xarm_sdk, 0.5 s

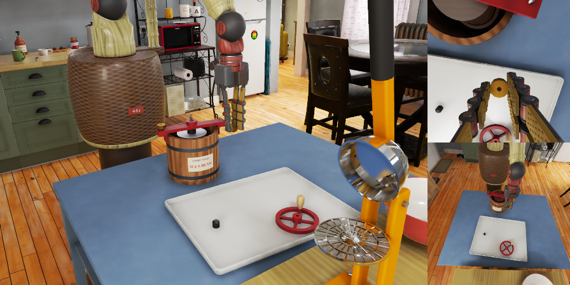R 642 144 1053, 2 0 -100, -14 99 0, 24. Base. Camera 1517 -452 1435, -79 48 -38, 53 85 -3
arm.set_servo_cartesian([641.9, 144.4, 1053.0, 180.0, 1.1, -171.9])
arm.set_gripper_position(154)
base.move(0.0, 0.0, 0.0)

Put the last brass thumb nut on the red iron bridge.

arm.set_servo_cartesian([552.2, 167.0, 1097.5, 180.2, 0.3, -152.2])
arm.set_gripper_position(89)
